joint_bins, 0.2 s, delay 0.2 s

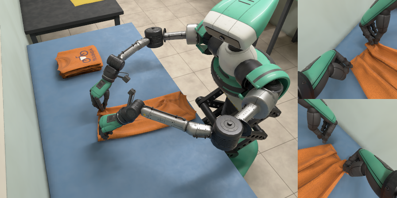R joints 95 32 -71 77 65 -60 26, 710 -80 860, 5 11 -99, 93 35 9, 0, tips 17 41 125, 21 53 126, 4 49 124, -13 47 122, -28 49 109. L joints 109 31 -92 75 76 -50 31, 714 64 862, 6 -12 -99, -93 35 -10, 0, tips 15 -51 116, 26 -50 126, 5 -38 119, -12 -52 122, -28 -55 109. Torso joints 131. Base. Camera 772 727 1753, -23 -64 -73, -94 35 0

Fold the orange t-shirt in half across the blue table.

128 128 128 128 128 128 128 0 128 128 128 128 128 128 128 128 128 128 128 128 128 128 128 126 122 129 118 132 128 119 105 129 129 129 127 127 128 127 127 127 128 129 127 128 126 128 128 128 128 128
